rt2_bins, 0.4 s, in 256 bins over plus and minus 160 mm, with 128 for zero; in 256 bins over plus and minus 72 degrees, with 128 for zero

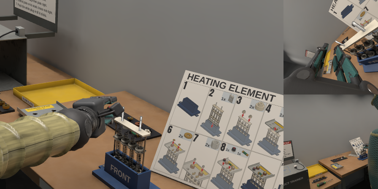R 667 -285 210, 70 70 -15, 2 -24 -97, 26. Camera 169 -1254 646, 49 80 -34, 86 -50 9

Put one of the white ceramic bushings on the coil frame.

0 125 143 126 122 127 128 185
